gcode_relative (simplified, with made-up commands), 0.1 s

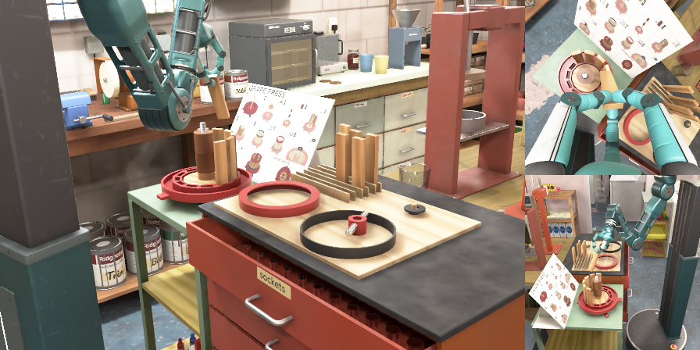R 493 147 259, 48 0 -88, -2 -100 -1, 8, tips 0 -9 148, 7 4 148, -17 10 153. Base. Camera -541 -871 481, 73 61 -32, 63 -77 -4

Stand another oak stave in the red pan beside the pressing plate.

G91 G1 X-3.7 Y21.4 Z5.8 A-0.2 B-1.2 C3.7 S0.0
